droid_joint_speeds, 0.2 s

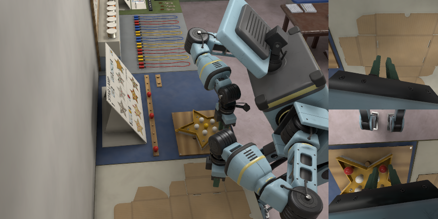R joints 132 7 -101 127 91 -77 103, 292 17 49, 1 1 -100, -28 96 0, 29. L joints 139 80 -98 135 -82 94 -132, 361 338 112, -1 0 -100, 13 99 0, 16. Torso joints 324. Base. Camera 569 1186 1222, -1 -74 -67, -100 0 1

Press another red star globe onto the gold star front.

[0.16, 0.09, 0.25, 0.03, 0.29, -0.13, -0.04, 0.74, 0.00, 0.00, 0.00, 0.00, 0.00, 0.00, 0.00, 0.85, 0.000, 0.000, 0.000, 0.00]
